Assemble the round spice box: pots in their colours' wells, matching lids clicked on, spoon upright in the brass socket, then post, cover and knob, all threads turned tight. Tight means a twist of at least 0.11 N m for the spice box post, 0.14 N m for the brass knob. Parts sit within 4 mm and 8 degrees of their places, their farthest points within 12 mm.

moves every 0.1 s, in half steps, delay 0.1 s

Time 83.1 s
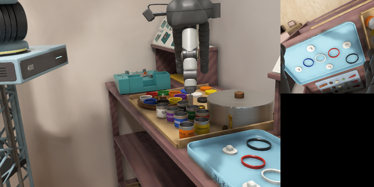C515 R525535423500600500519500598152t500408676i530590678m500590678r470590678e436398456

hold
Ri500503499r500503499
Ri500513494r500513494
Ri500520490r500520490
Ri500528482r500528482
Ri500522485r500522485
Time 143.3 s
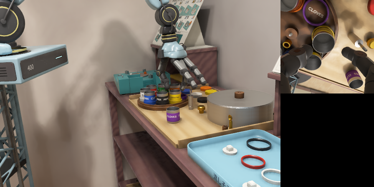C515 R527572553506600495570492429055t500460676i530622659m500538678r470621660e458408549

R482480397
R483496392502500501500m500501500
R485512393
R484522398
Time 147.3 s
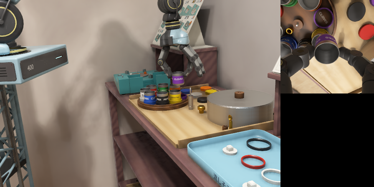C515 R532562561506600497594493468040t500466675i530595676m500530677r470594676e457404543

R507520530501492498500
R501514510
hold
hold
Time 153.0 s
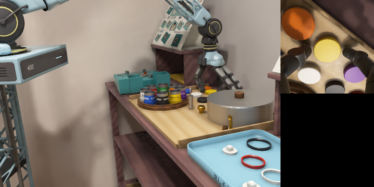C515 R573591593501600500577499436056t500459676i530624657m500539678r470625657e485452563

Rt500503500i500499501m500497500r500499501
Rt500507499i500495504m500493499r500494505
Rt500510498i500493506m500487497r500493506
Rt500512497i500492506m500486496r500493506
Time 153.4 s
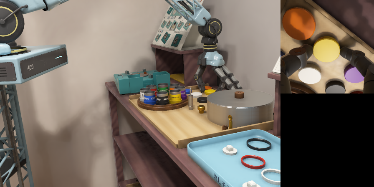C515 R573591593500600500577500436050t500461676i530622659m500534678r470622659e485452563

Rt500514497i500492506m500485496r500492506
R502500497i500492506r500492506
R499490494i500492505r500492506
R494474491i500492505r500492505
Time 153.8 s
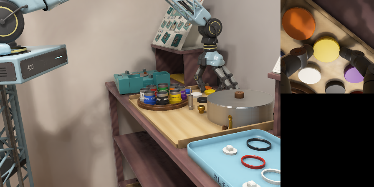C515 R573591593500600500577500436048t500462676i530613666m500533677r470613666e485452563

R476452482i500492505r500492505
R458438469i500492505r500492505
R442434454i500492504m500484496r500492504
R431438445i500491504
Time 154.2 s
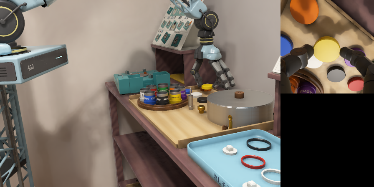C515 R569583589501600500577499436048t500463676i530605671m500534677r470605672e481442561

R424448440i500493504
R421454438r500496502
R417460436
R416466435e450430471
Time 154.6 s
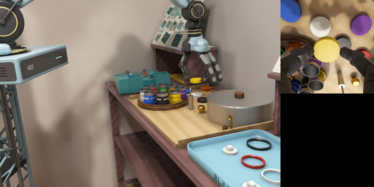C515 R552571576502600500577499436048t500463676i530596676m500534677r470598675e471424554

R416474435e453438473
R417484436
R424502440
R437516451
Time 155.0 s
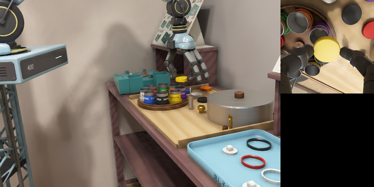C515 R535566562502600500577499436048t500463676i530595676m500534677r470596676e461410548

R462526471
R482526487
R495516497
R498506499
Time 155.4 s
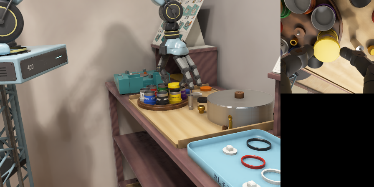C515 R528571557501600500577499436048t500463676i530595676m500534677r470596676e460408545

hold
hold
R503514499
R504526498
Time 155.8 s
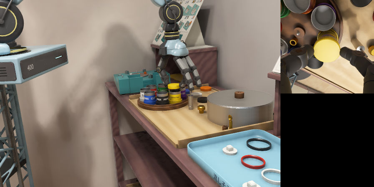C515 R528571557501600500577499436048t500463676i530595676m500534677r470596676e461408545

R504530498
R501522498500502500500
R498516499
R500512500
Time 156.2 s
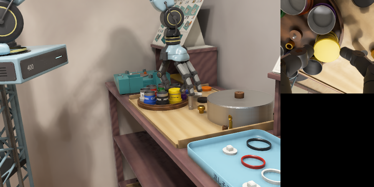C515 R528577557501600500577499436048t500463676i530595676m500534677r470596676e464411546

hold
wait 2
R501512498t500517496i500502499m500475493r500501499
R501514498t500523493i500501499m500466488
R499514497t500524493m500466488r500500499
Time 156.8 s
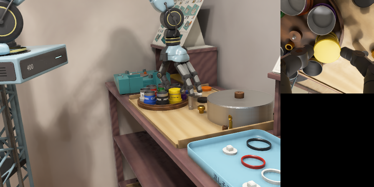C515 R528577557501600500576499436047t500463675i530596676m500534677r470596676e465412546

Ri500499500r500499500
Rr500499501
hold
R500514500
R500518500
R499520497
R499520497
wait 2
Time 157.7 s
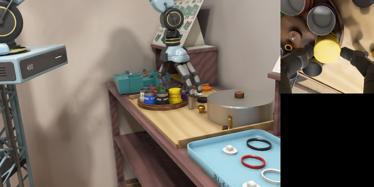C515 R528578557501600500576499436046t500464675i530595676m500534676r470595676e465412546

R498524499
R498526499
R499526497
R501524498
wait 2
R499512497t500512497m500482496
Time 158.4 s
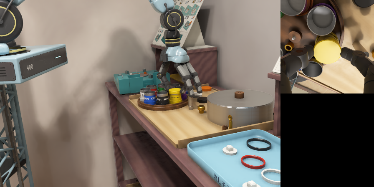C515 R528578557501600500576499436046t500464675i530595676m500534676r470595676e465412546

R499502497t500499500m500499500
R498502499m500500501
R498502499m500501500
Rt500499500
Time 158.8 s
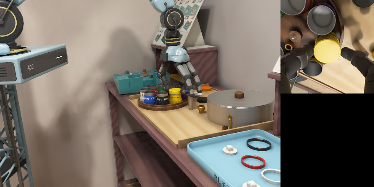C515 R528577557501600500576499436050t500462675i530595676m500536677r470595676e465412546

R501502498
R501500498t500498500m500501500
R503488499t500498500
R506472502
R526454507500496500500
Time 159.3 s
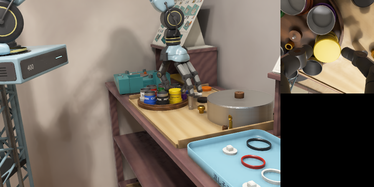C515 R529576557501600500576499436053t500461675i530595676m500537677r470595676e464412546

R548450514500494500500t500498501i500512494m500502501r500512494
R579466521500492500500t500497501i500520489m500503501r500517491
R599488527500490500500i500520488m500503501r500517490
R609512529500488500500i500516489r500514490
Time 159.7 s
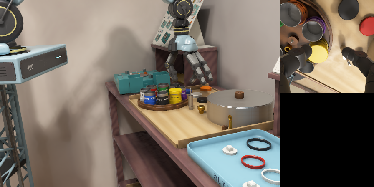C515 R540568560501600500579499439057t500459676i530609669m500539677r470608670e463411545

R609528529500488500500i500512491r500510492
R605540528500490500500t500499500m500501500r500511491
R602548529501490498500i500505496
R593556525501490498500i500502498
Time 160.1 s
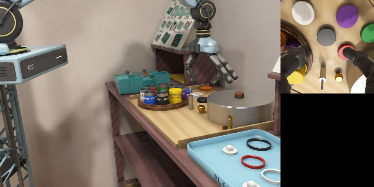C515 R562574566500600499584500445059t500458676i530623659m500540678r470621660e476425548

R579558521501492498500r500503498
R553552514
R528538508502498497500i500503497
R509520501
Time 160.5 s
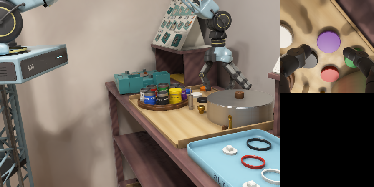C515 R576584570499600499586500449060t500457676i530621660m500541678r470624657e487443549

hold
Rr500502498
hold
R500500500
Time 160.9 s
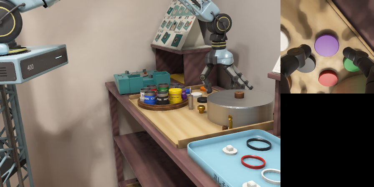C515 R577586570501600500587500450060t500457676i530622659m500541678r470623659e488445549

R500510500
R500520500
R498524499
R500522500t500502500i500503497m500499500r500502498
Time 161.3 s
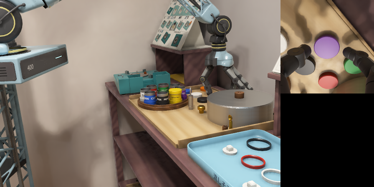C515 R577588570501600500586500450060t500457676i530622659m500541678r470623659e489446549

R500514500t500505500m500495500
R500508500t500508500m500492500
Rt500511500i500503497m500489500
Rt500505499i500502498m500495499r500502498
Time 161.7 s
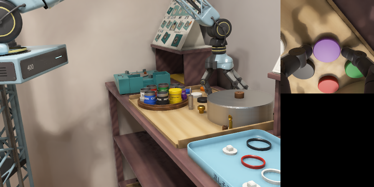C515 R577591570501600500587500450052t500461676i530621660m500536678r470622659e489448550

Rt500508498i500499501m500490497r500498502
Rt500510497i500495504m500485496r500494505
Ri500492506r500491507
Rt500512498i500491506m500485497r500491507
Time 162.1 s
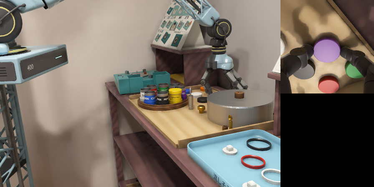C515 R577591570500600500586500450048t500462676i530618663m500534677r470618663e489448549

R501500498i500492506r500494504
R498490499i500492505r500497502
R496476500498498499500i500492505
R486450500498494499500i500496502m500484496r500496502
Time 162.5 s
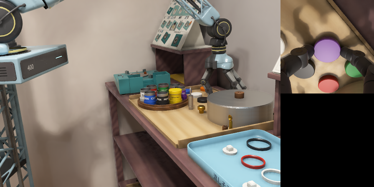C515 R577590570500600500586500450048t500463676i530608670m500534678r470609669e489448549

R471432501500490500500i500495502
R449424499500486500500i500495502r500496502
R428430497500480500500i500494503r500495503
R413440499500474500500i500493503r500494503
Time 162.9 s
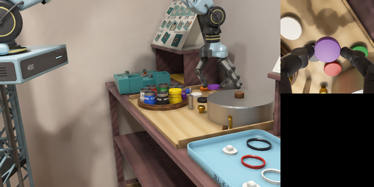C515 R569577570501600500590499457048t500463676i530601673m500535678r470605672e483436548

R404454499499470502500
R398468497499470502500
R397482499499470502500r500497501
R406496500501472503500r500497501
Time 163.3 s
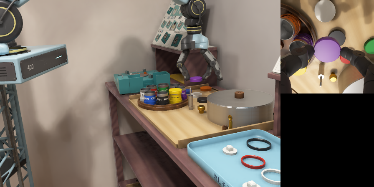C515 R550568569502600500597498476048t500463676i530595676m500535678r470599675e472419545

R420508499501476503500
R449518499499486502500r500497501
R472520499499492502500
R490514501
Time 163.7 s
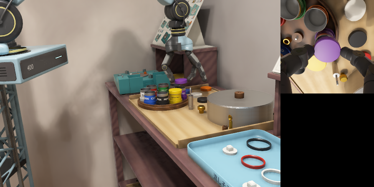C515 R535570569502600500600498491048t500463676i530595676m500535678r470595676e465412543

R498506499
hold
hold
R501512498
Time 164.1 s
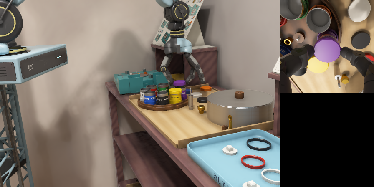C515 R535571569501600500600499492048t500463676i530595676m500535678r470594676e466412544

R501524498
R500528500
R500524500
R500516500
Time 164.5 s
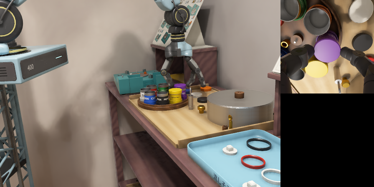C515 R535576569501600500600499491048t500463676i530595676m500535678r470594676e468414544

R500510500
R500508500
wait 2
R500512500t500516496i500502499m500475493r500503499
R500516500t500522493m500466488r500502499
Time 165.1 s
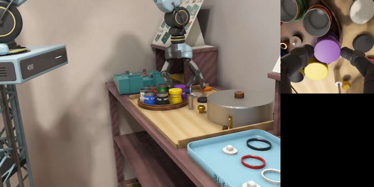C515 R535577569501600500600499491048t500463676i530595676m500534677r470594676e469416545

R498520499t500523493i500501500r500501500
R498522499i500499501m500466488
R498526499r500499501
R500528500
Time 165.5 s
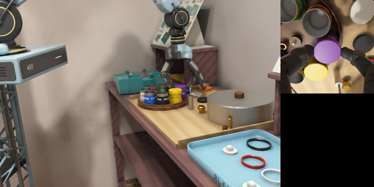C515 R535577569501600500600499491046t500464675i530596675m500534677r470596676e469416545

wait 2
R498524499
hold
R498522499t500518496m500475494
R498512499t500506499m500491499
R498502499t500499500m500500501
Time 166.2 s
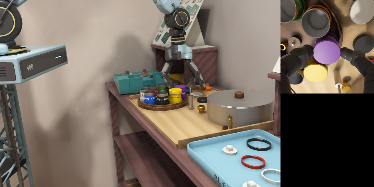C515 R535578569501600500600499491046t500463675i530595676m500533676r470595676e470417545

R498500499
Rt500499500m500500499
Rm500500499
Rt500498500m500501500
R500500500m500501500
R501488503t500498500
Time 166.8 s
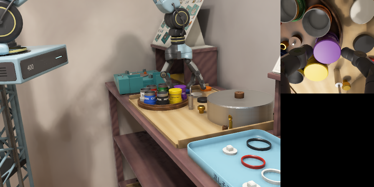C515 R535578569501600500600499491052t500461675i530595676m500536676r470595676e469416545

R504474509504498500500t500499500
R511458531512494500500
R521454556519492500500t500498500i500514492m500502501r500514492
R530468583526488500500i500517491m500504501r500517491
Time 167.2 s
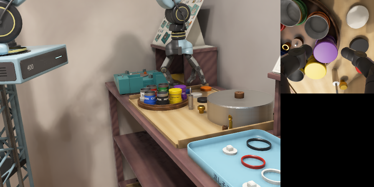C515 R536573572501600504600499493053t500460675i530595676m500537676r470595676e468414542

R535490598533486500500t500497501i500520487r500519489
R537518599535486501500i500516489m500503501r500515489
R536540593535486501500i500513490r500512490
R527562576528488501500i500509493r500509492
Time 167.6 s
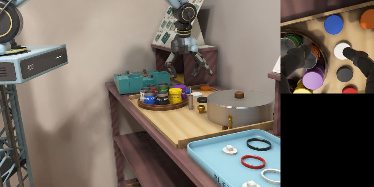C515 R543571593499597525600500503060t500457676i530617663m500541678r470616664e475418534

R519574552521492501500i500505496r500510492
R509564527513496501500r500508493
R502546511r500505496
R502522501r500501499
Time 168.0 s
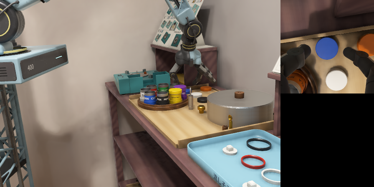C515 R546584603496593537600501509061t500457676i530624657m500541678r470625657e487433529

R500508500
hold
R498502499
hold
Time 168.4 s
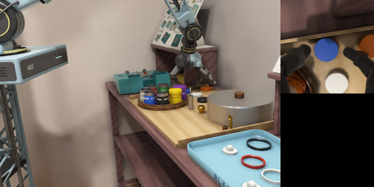C515 R547585603496593537600500509061t500457676i530624657m500541678r470625657e489435529

hold
R498510499
R498520499
R498526499
